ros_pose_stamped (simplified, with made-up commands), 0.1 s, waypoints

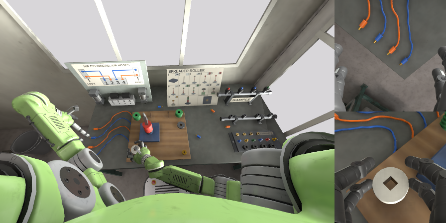R 319 192 73, 58 59 -56, 72 -70 0, 40, tips 19 -28 147, 18 28 146, -18 34 147, -18 -34 147. L 407 472 221, 4 -5 -100, -75 -66 0, 126, tips 18 74 147, 18 -74 147, -18 -74 147, -18 74 147. Base. Camera 101 -3 839, 53 -4 -85, -7 -100 0
right_pose: {position: {x: 0.3193, y: 0.1918, z: 0.0730}, orientation: {x: -0.814, y: -0.343, z: -0.432, w: 0.182}}
right_gripper: {position: 0.0402}
right_thumb: {thumb_x: 0.0187, thumb_y: -0.0281, thumb_z: 0.1466}
right_index: {index_x: 0.0184, index_y: 0.0281, index_z: 0.1463}
right_middle: {middle_x: -0.0184, middle_y: 0.0338, middle_z: 0.1473}
right_ring: {ring_x: -0.0184, ring_y: -0.0339, ring_z: 0.1473}
left_pose: {position: {x: 0.4066, y: 0.4721, z: 0.2213}, orientation: {x: 0.910, y: -0.413, z: 0.029, w: 0.013}}
left_gripper: {position: 0.1261}
left_thumb: {thumb_x: 0.0184, thumb_y: 0.0740, thumb_z: 0.1466}
left_index: {index_x: 0.0184, index_y: -0.0741, index_z: 0.1465}
left_middle: {middle_x: -0.0184, middle_y: -0.0741, middle_z: 0.1465}
left_ring: {ring_x: -0.0184, ring_y: 0.0741, ring_z: 0.1465}
base: {forward: 0.0000, left: 0.0000, turn_left: 0.000}

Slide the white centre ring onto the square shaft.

right_pose: {position: {x: 0.3370, y: 0.1793, z: 0.1366}, orientation: {x: -0.815, y: -0.342, z: -0.432, w: 0.182}}
right_gripper: {position: 0.0411}
right_thumb: {thumb_x: 0.0187, thumb_y: -0.0284, thumb_z: 0.1466}
right_index: {index_x: 0.0184, index_y: 0.0288, index_z: 0.1464}
right_middle: {middle_x: -0.0184, middle_y: 0.0209, middle_z: 0.1454}
right_ring: {ring_x: -0.0184, ring_y: -0.0219, ring_z: 0.1453}
left_pose: {position: {x: 0.4065, y: 0.4721, z: 0.2214}, orientation: {x: 0.910, y: -0.413, z: 0.029, w: 0.013}}
base: {forward: 0.0000, left: -0.0003, turn_left: 0.000}
